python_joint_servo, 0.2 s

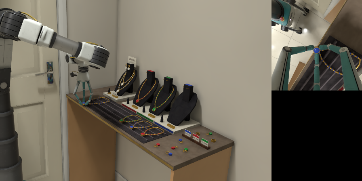R joints 67 30 -97 108 64 -79 88, 488 -38 17, 0 0 -100, 99 -11 0, 17, tips 0 -15 198, 12 7 199, -14 8 199. Torso joints 495. Base. Camera -541 -1544 722, 66 68 -32, 72 -69 4
arm.servo_j([1.163, 0.520, -1.691, 1.880, 1.124, -1.382, 1.534])
arm.gripper.move(0.017)
arm.move_thumb(0.000, -0.015, 0.198)
arm.move_index(0.012, 0.007, 0.199)
arm.move_middle(-0.014, 0.008, 0.199)
torso.move(0.495)
base.move(0.000, 0.000, 0.000)

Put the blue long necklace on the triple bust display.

arm.servo_j([1.176, 0.524, -1.681, 1.896, 1.139, -1.398, 1.538])
arm.gripper.move(0.002)
arm.move_thumb(0.000, 0.001, 0.193)
arm.move_index(-0.009, -0.005, 0.189)
arm.move_middle(0.008, -0.005, 0.189)
